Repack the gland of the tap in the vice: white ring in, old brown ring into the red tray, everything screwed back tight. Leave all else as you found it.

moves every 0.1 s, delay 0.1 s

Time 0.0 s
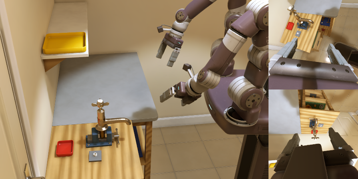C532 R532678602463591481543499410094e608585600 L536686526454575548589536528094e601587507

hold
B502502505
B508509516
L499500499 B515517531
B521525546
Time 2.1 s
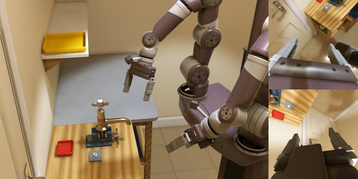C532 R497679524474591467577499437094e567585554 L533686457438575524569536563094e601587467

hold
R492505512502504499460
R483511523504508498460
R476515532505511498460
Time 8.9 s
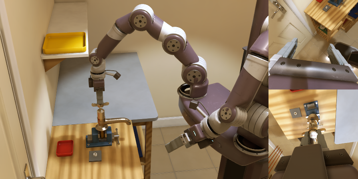C532 R456715571500600500488500599025e505610562 L533686457438575524569536563094e601587467

R501499500500448500500
R501498500500449500500
R501498500500448500500
R501498500500448500500
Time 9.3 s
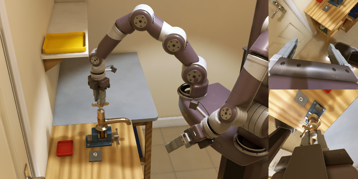C532 R456715570500600500415500553025e505610562 L533686457438575524569536563094e601587467

R501498500500449500500
R501498500500448500500
R501498500500449500500
R501498500500449500500
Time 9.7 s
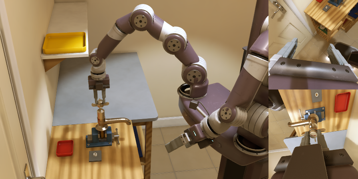C532 R456715570500600500403500477025e505609562 L533686457438575524569536563094e601587467

R501498500500448500500
R501498500500448500500
R501498500500452500500
R501498500500470500500
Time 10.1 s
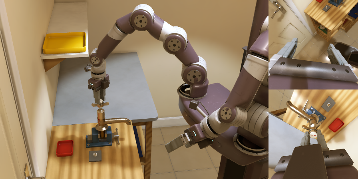C532 R456715571500600500448500415025e505609562 L533686457438575524569536563094e601587467

R501498500500490500500
hold
hold
R501498500500500500510
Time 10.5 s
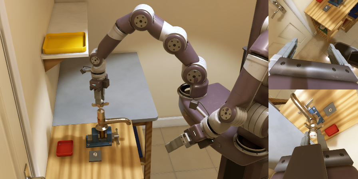C532 R456715571500600500463500407025e505609562 L533686457438575524569536563094e601587467

R501498500500500500509
R501499500500504500500
R501499500500523500500
R502500499500544500500
